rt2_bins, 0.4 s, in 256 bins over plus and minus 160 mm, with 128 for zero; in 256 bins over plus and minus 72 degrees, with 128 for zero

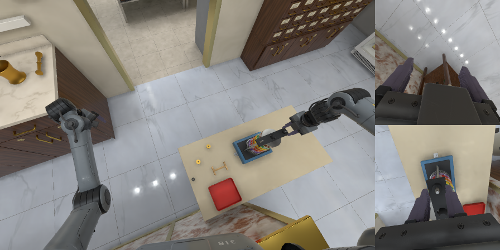R 400 -551 318, 0 0 -100, -96 -26 0, 32. L 508 431 332, 0 0 -100, 81 -58 0, 94. Base. Camera 216 -6 1010, 36 -4 -93, -11 -99 0

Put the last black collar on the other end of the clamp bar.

0 116 175 144 128 128 128 138 128 128 128 128 128 128 0 128 128 128
